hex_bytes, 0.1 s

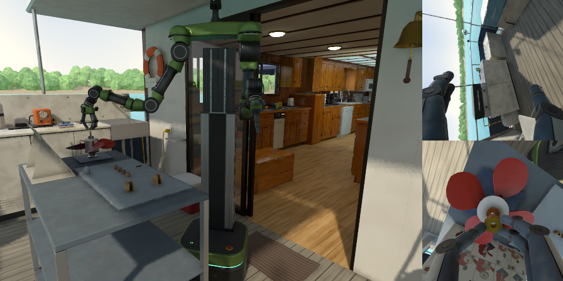R -785 244 1637, 1 100 0, 97 -1 -26, 20, tips 0 -19 145, 12 21 146, -12 16 146. L 225 125 1182, -1 37 -93, 1 93 37, 126, tips 0 75 145, 12 -74 147, -12 -74 147. Base. Camera 456, 0 20 98, 100 0 0

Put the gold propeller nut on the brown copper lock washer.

7FE803812800800800F5B800800800800800800800800800800800800800800800000800800800800800800800800800800800800
